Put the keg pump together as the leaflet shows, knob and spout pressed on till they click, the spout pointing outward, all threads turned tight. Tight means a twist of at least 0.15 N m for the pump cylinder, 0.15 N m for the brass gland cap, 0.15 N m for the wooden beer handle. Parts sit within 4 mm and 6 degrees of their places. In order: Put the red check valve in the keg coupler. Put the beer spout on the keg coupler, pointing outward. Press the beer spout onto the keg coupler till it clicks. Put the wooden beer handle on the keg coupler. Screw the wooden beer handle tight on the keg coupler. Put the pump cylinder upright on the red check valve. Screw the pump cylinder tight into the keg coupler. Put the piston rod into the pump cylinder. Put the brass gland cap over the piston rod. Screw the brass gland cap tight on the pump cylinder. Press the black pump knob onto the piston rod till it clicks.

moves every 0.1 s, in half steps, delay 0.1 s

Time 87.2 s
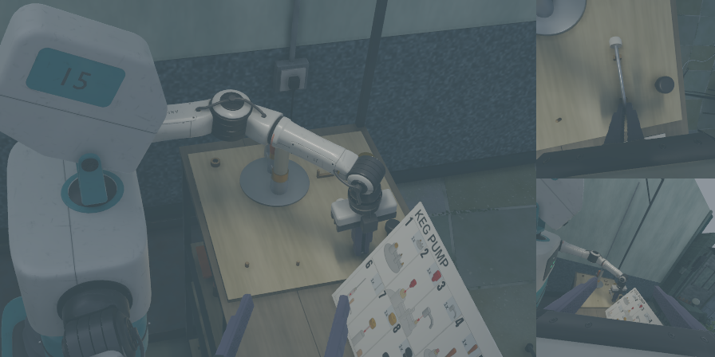C544 R521718422526513596593469479128e477780358 L570830542511599512596487525007e494755565

L491442508495498496500
L484418517488494491500
L479406522475488482500
L473402526465484477500
L470400528457482472500
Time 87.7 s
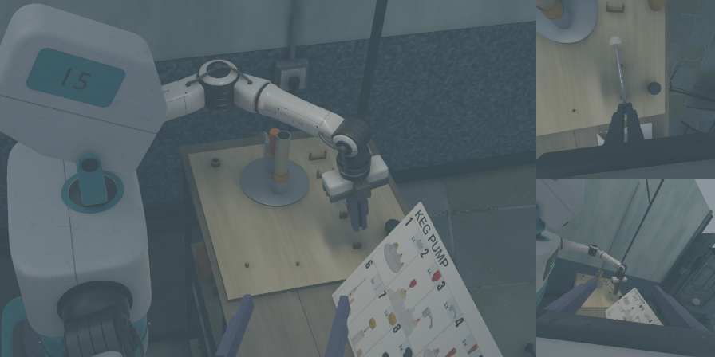C544 R521718422526513596593469479128e477780358 L567814545519598503593481531007e488748580

L468400529456480470500
L466402532455480469500
L465402535455482469500
L464404541455480469500
L460404543455480469500
